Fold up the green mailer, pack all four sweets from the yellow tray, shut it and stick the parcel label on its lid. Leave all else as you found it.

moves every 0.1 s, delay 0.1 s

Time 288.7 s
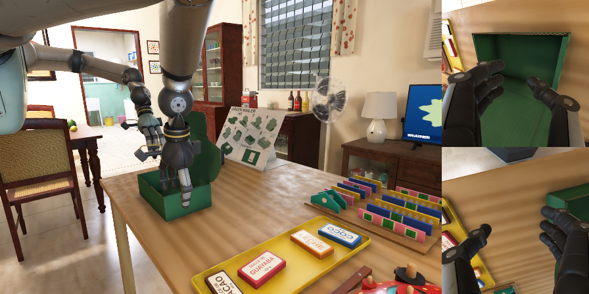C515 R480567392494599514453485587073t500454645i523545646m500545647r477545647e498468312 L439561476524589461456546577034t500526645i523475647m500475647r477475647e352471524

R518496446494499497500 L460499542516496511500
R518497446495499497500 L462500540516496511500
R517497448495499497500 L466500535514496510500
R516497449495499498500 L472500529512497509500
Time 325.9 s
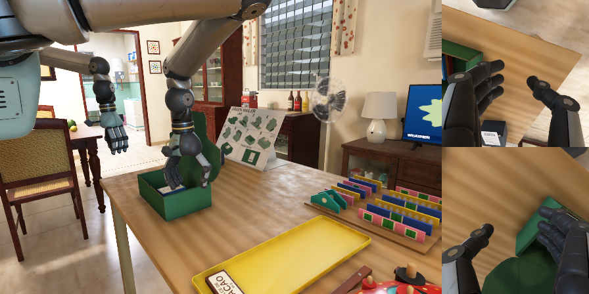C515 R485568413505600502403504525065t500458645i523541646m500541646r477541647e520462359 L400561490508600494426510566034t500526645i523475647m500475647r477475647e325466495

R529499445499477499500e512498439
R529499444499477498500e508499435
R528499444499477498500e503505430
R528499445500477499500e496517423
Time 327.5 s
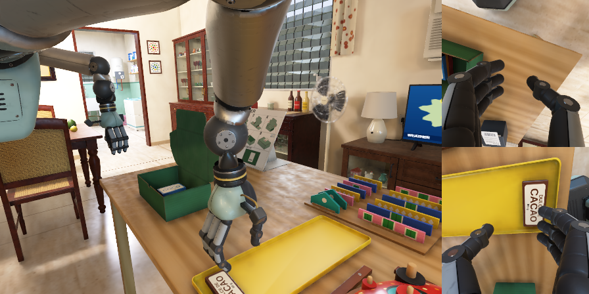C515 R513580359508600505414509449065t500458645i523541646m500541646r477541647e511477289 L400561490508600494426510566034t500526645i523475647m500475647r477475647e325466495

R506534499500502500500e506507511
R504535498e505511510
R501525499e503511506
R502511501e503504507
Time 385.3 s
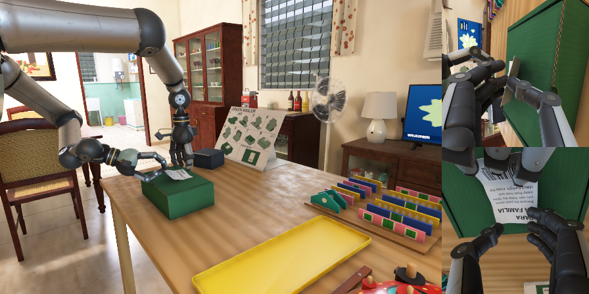C515 R471571468500600500443500582033t500473645i523525646m500524646r477525646e464472400 L453573452588542521464589472000t500496639i523477646m500485644r477477647e351534502

hold
R498506498 Lt500492495m500513495
R497513496 Lt500498498m500504499
R497514496 L500498499t500501500m500499500
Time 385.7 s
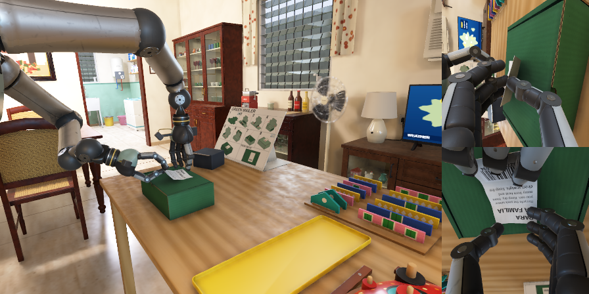C515 R470573468500600500443500582033t500473645i523525646m500524646r477525646e464474400 L453573452588542522464589472000t500496639i523477646m500485645r477477647e351534502

R499511498 L500497499t500502500i500499500m500498500r500499500
R499508499 L500496499t500503500i500498500m500498500r500498500
R499506499 L499496499m500498500
R499504499m500501501 L499496498t500504500i500496500m500497500r500496500
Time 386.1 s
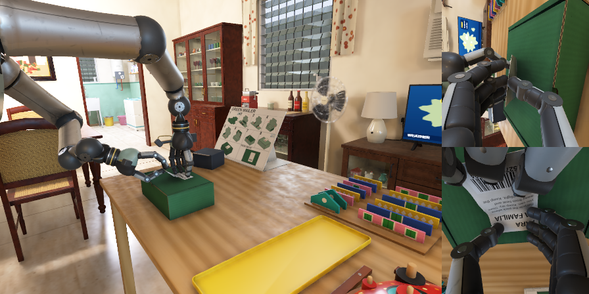C515 R470577468500600500443500582033t500473645i523525646m500524646r477525646e463476400 L453572453588542522464589472000t500499639i523476646m500483645r477476647e351533502

R499505499m500502501 L499496498t500510502i500495500m500494501r500495500
L500496498t500518503i500496500r500496500
R500505498 Lt500524504i500499500r500499500
Rm500503501 L500498499t500523504i500501500m500499501r500501500
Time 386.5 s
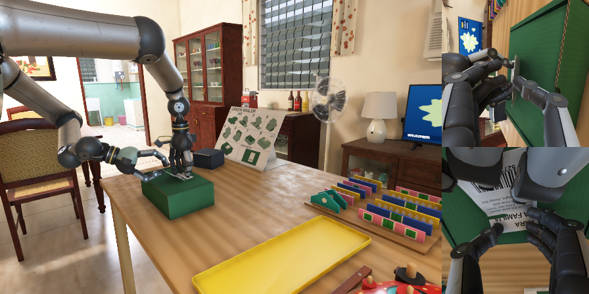C515 R470577468500600500443500582033t500473645i523525646m500523646r477524646e463477400 L453571453588542522464589472016t500511642i523471646m500477646r477471647e351533502

Rr500501501 Lt500520503i500502500m500501501r500502500
Rm500504502 Lt500514502i500503500r500503500
Rr500502501 Li500503500m500502500r500503500
Lt500505501i500503500r500503500
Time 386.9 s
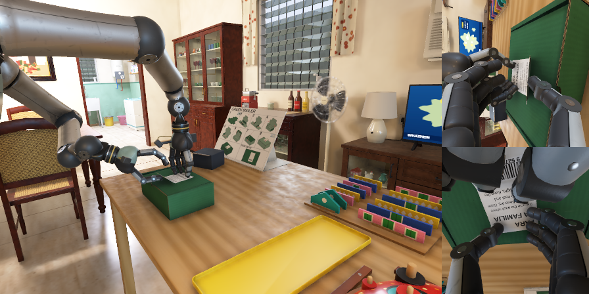C515 R470577468500600500443500582033t500473645i523525646m500523646r477524646e463477400 L452570453588542522464589472035t500530645i523473646m500478647r477474647e351533502

R499505498 Lt500502501i500503500r500503500
Rm500505502 Lt500499501i500503500r500503500
Lt500497501i500503500r500503500
Lt500495501i500503500
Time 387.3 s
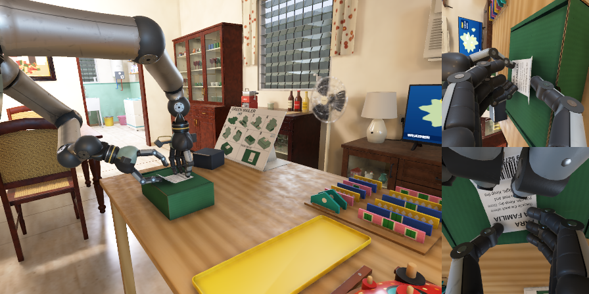C515 R470577468500600501443500582033t500473645i523525646m500524646r477524646e464477400 L452570453588542522464589472035t500531645i523477646m500478646r477477647e351533502

Rm500506502 Lt500495500
Rt500501500 Lt500495500
Rr500503501 L499499498t500495500
R499503498 L495498496t500495500
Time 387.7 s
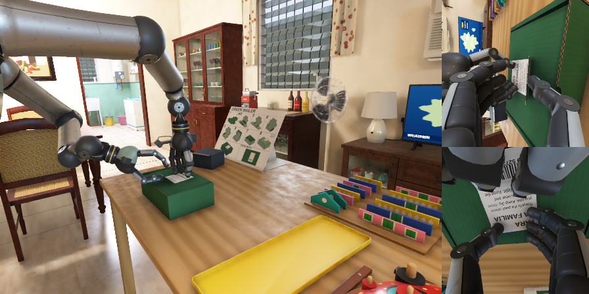C515 R470577468500600501443500582033t500473645i523525646m500524646r477525647e464477400 L453570453588542522464589472030t500526646i523479646m500478646r477479647e351533502

R499502498m500507502 L490497494
L485496492t500495499
Rt500500499 L481496490t500499499
R497502498 L477495488e482518488
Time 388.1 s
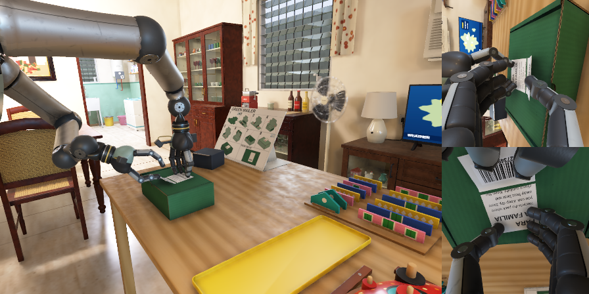C515 R470577468500600501443499582033t500474645i523525646m500525647r477525647e464476399 L448569450588542522464589472026t500522646i523479646m500478646r477479647e349536500

R496502497t500499500 L473492486500500499500e471525481
R493502495 L467490483e464528475
R489502493 L468487494501502500500e458514489
R487502490m500504501r500501500 L476486517502507501500e453480527
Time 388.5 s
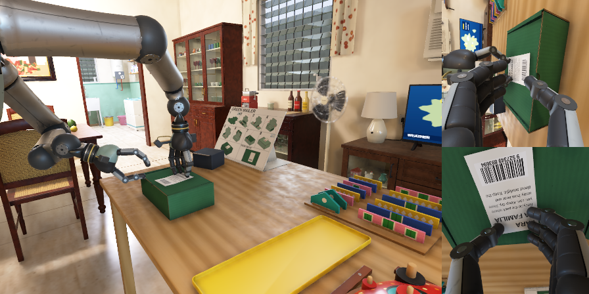C515 R469577467500600501444499583036t500473645i523525646m500527647r477526647e465476398 L435566445588542520464589472026t500523645i523479646m500478646r477479647e334545492

R487502490m500502500 L483486536503511502500
R487503490m500501500 L484485543503512503500
R486502489m500500501r500499499 L484485544503513503500
R485502487m500500501r500499500 L482485544502514503500
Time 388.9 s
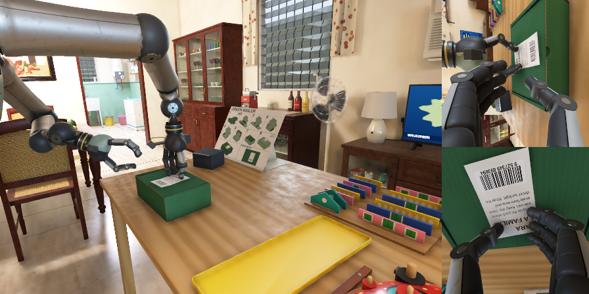C515 R464577464500600501444499583037t500473645i523525646m500527647r477527647e467476395 L428559460589544509458589483026t500523645i523479646m500478646r477479647e315516516

R484502486e502498497 L480485545502514504500
R485502486r500499500 L480485547502514505500
R488502488m500500501r500499500 L481484550502514505500
R492502492m500499500 L481484551503514505500
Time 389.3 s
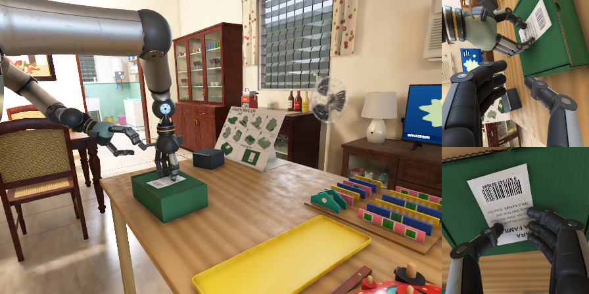C515 R457578460500600501443499582036t500473645i523525646m500527647r477526646e469475392 L421552479588548492452588496026t500523645i523479646m500478646r477479647e293487518

R496501495 L482484550503514505500
R498495497 L482483549502514504500
R499487498 L483482548502514504500
R502475500 L488487532502510503500
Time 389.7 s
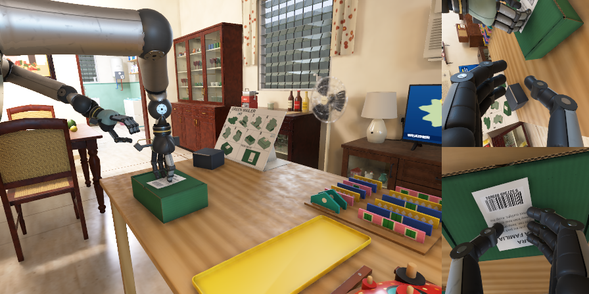C515 R456576458500600500443500582035t500473645i523525646m500526647r477525646e469474392 L413546500581553476448585511026t500523645i523479646m500478646r477479647e283478514

R505467500e498474500 L495494512
R510465493e501467493
R514466482
R519473467
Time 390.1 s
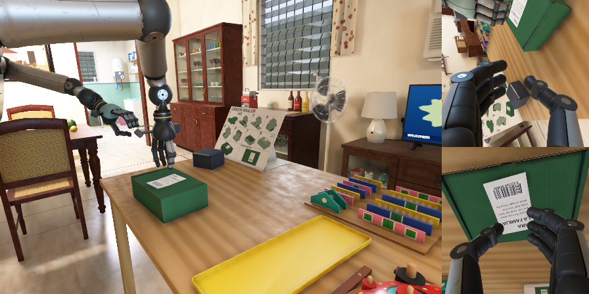C515 R459563457500600500443500582035t500473645i523525646m500526647r477525646e471462387 L411544506579555472447583516026t500523645i523479646m500478646r477479647e283477514

R522480456
R522485450
R522486449e513484454
R522485450e508477453
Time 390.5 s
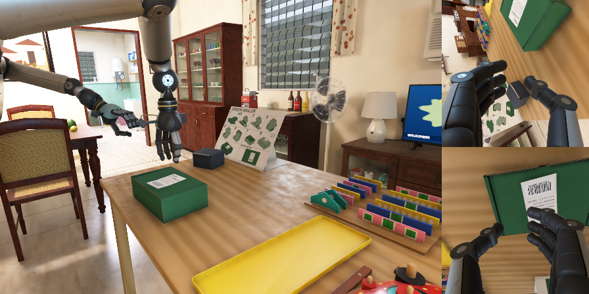C515 R468555438500600501443500582035t500473645i523525646m500526647r477525646e479456366 L411544505579555472447583516026t500523645i523479646m500478646r477479647e283478514

R521485451e505482455
R521485450e504488452
R521487450
R515491466
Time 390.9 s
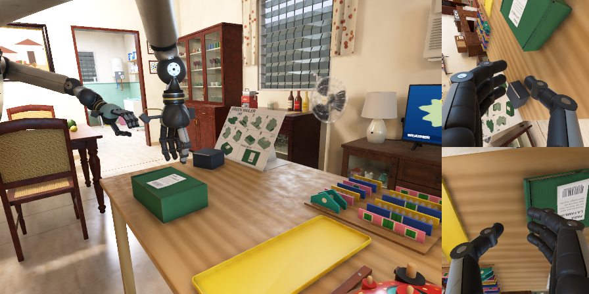C515 R477548417500600501443500582035t500473645i523525646m500526647r477525646e480450345 L411544506579555472447583516026t500523645i523479646m500478646r477479647e283477514

R506496486
R500499498
hold
hold
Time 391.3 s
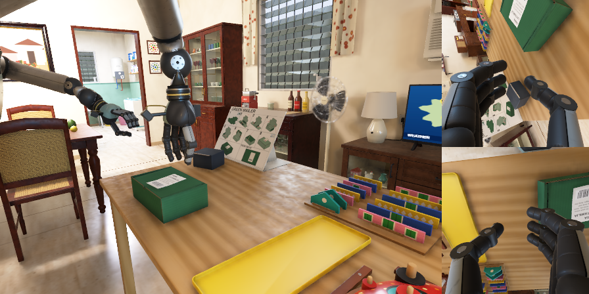C515 R480547411500600500443500582035t500473645i523525646m500526647r477525646e480450341 L411544506579555472447583516026t500523645i523479646m500478646r477479647e283478514

hold
L500498497
hold
hold
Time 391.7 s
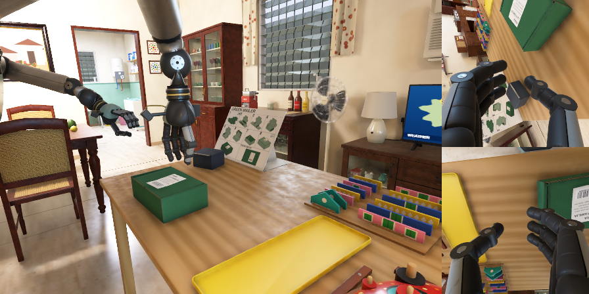C515 R480547411500600500443500582035t500473645i523525646m500526647r477525646e480450341 L411544505579555472447583516026t500523645i523479646m500478646r477479647e283477514

hold
R492504512500485500500
R483509524500470499500
R479511529500464499500e497498536
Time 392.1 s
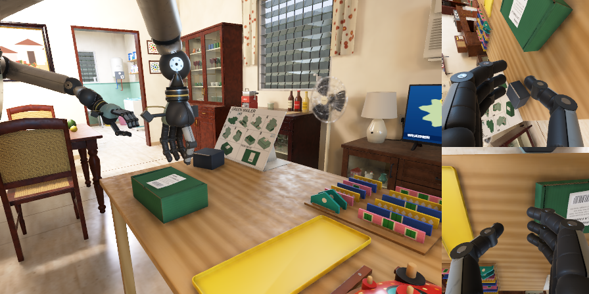C515 R477549416501600500427500568035t500473645i523525646m500526647r477525646e480450348 L411544505579555472447583516026t500523645i523479646m500478646r477479647e283477514

R479511529500464499500e495498536
R480511528500464499500e494500536
R480511528500464499500e493501535
R481511528501464499500e491501535
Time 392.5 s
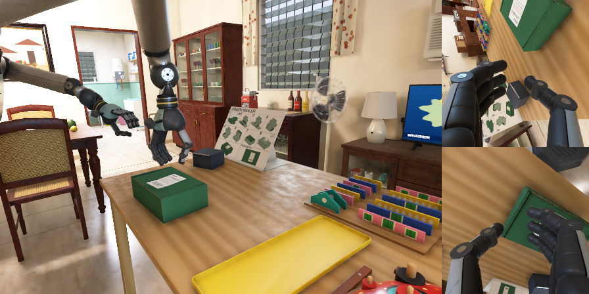C515 R468554430502600500402502519035t500473645i523525646m500526647r477525646e477449364 L411544506579555472447583516026t500523645i523479646m500478646r477479647e283477514

R480511527501465499500e490502533
R480510528501465499500e488502533
R480510528501464499500e486502534
R481510527500465499500
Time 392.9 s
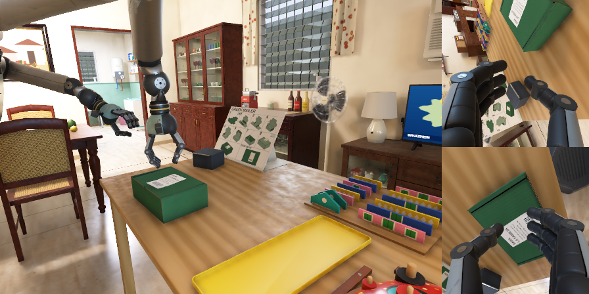C515 R459559443503600502406503466035t500473645i523525646m500526647r477525646e472450378 L411544505579555472447583516026t500523645i523479646m500478646r477479647e283477514

R482511526500466499500
R485516521501473499500
R490520512501483499500
R495523505501491500500
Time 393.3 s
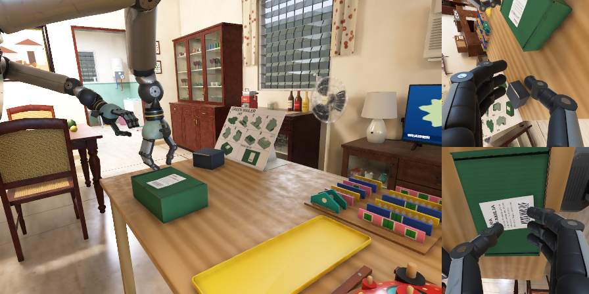C515 R453566452504600503427505432035t500473645i523525646m500526647r477525646e467453389 L411544506579555472447583515026t500523645i523479646m500478646r477479647e283477514

R499523500 L500498498
R500519498
R500514498
R499510499
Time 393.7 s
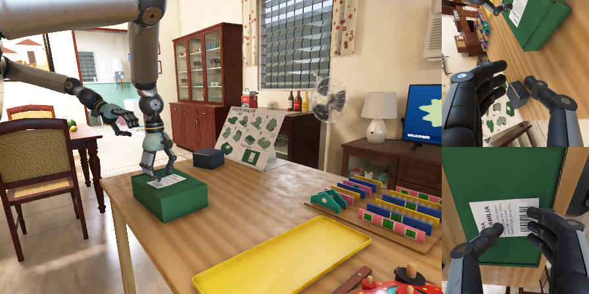C515 R453575453503600503428505430035t500473645i523525646m500526647r477525646e468459392 L411544505579555472447583516026t500523645i523479646m500478646r477479647e283477514

R499508499
R500506499
R500505499
R500503498e497500504
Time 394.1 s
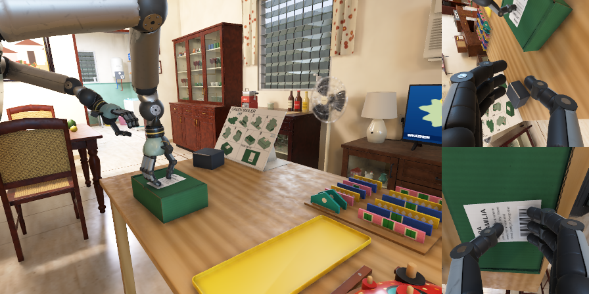C515 R453578453503600504428505430035t500473645i523525646m500526647r477525646e468461392 L411544506579555472447583516026t500523645i523479646m500478646r477479647e283477514

R500502498m500499500e497500504
hold
hold
hold
R500502499
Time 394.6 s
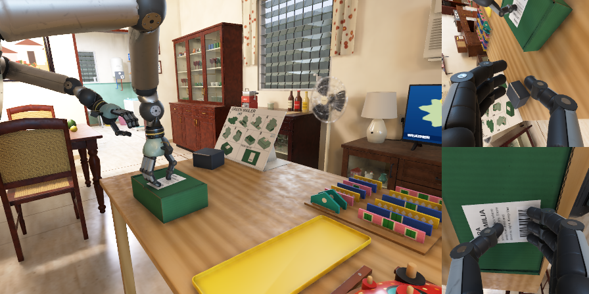C515 R453578453503600503428504430034t500473645i523525646m500525646r477525646e467460393 L411544505579555472447583516026t500523645i523479646m500478646r477479647e283477514

R500503499
Ri500500501
Rr500501501
R501498499
R501491499m500501501
R500478499
R501467497
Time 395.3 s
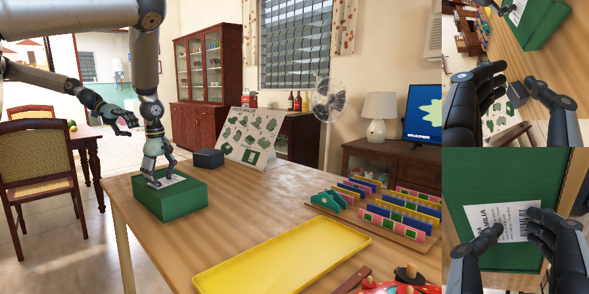C515 R453576453503600503428505430034t500473645i523525647m500525647r477526647e467458392 L411544506579555472447583515026t500523645i523479646m500478646r477479647e283477514

R506464488500502500500
R513467480500503500500m500499499r500499499
R523475469499505501500
R530482462499506501500e513486463
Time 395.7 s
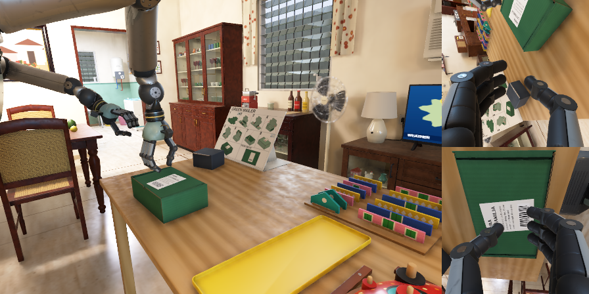C515 R457561447503600504426505433034t500473645i523525647m500525647r477525647e471449381 L411544505579555472447583516026t500523645i523479646m500478646r477479647e283477514

R533485458499507501500e513487459
R532486458499507501500e511490459
R532485457499507501500e512498456
R531486458499507501500e512504455
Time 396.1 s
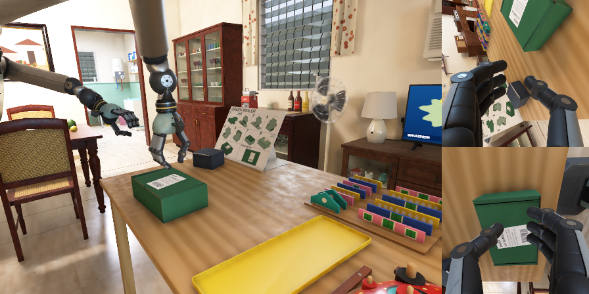C515 R471555429502600502419503441034t500473645i523525647m500525646r477525646e476444361 L411544505579555472447583516026t500523645i523479646m500478646r477479647e283478514

R531486459499507502500e509505457
R530487461499507501500e507509459
R527488464499506501500
R522490470499505501500
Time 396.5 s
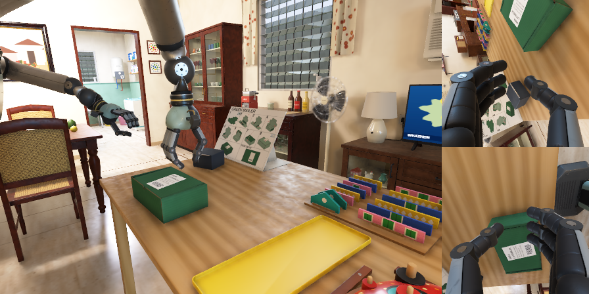C515 R484549412500600501414501449034t500473645i523525647m500525646r477525646e479447341 L411544505579555472447583516026t500523645i523479646m500478646r477479647e283477514

R513494483499503500500
R503498494
hold
hold
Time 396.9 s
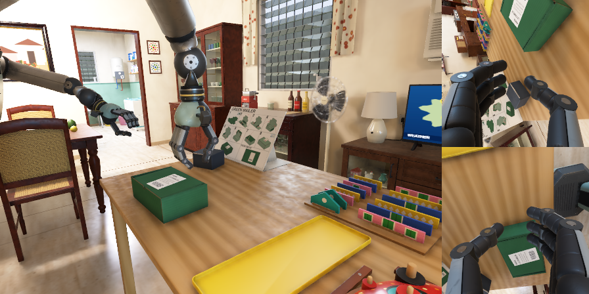C515 R489547406500600500412500453034t500473645i523525647m500525646r477525646e479447338 L411544505579555472447583516026t500523645i523479646m500478646r477479647e283477514

hold
R500499499
hold
hold
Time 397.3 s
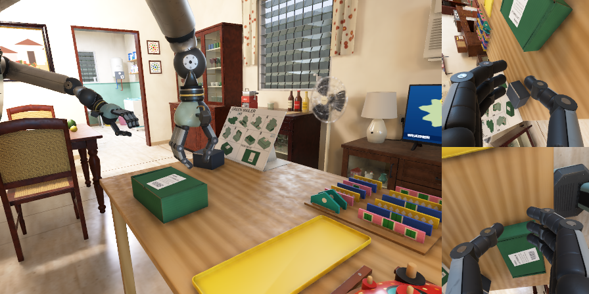C515 R489547406500600500412500453034t500473645i523525647m500525646r477525646e479447338 L411544505579555472447583516026t500523645i523479646m500478646r477479647e283477514

hold
hold
hold
hold
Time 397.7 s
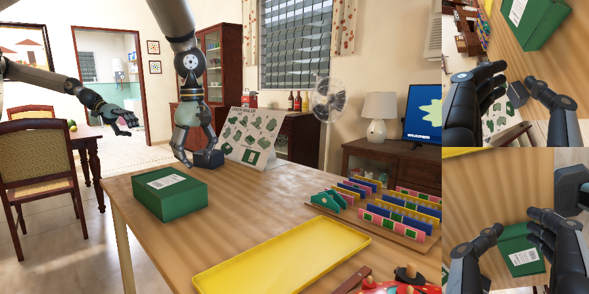C515 R489547406500600500412500453034t500473645i523525647m500525646r477525646e479447338 L411544505579555472447583516026t500523645i523479646m500478646r477479647e283477514

hold
hold
hold
hold
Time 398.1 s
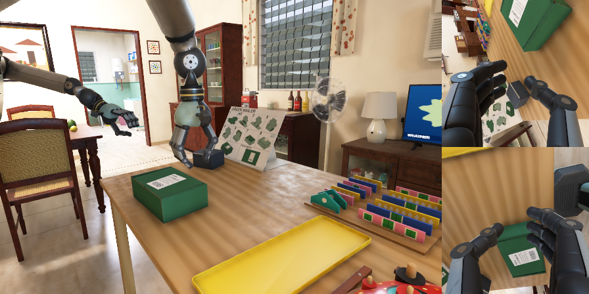C515 R489547406500600500412500453034t500473645i523525647m500525646r477525646e479447338 L411544505579555472447583516026t500523645i523479646m500478646r477479647e283477514

done
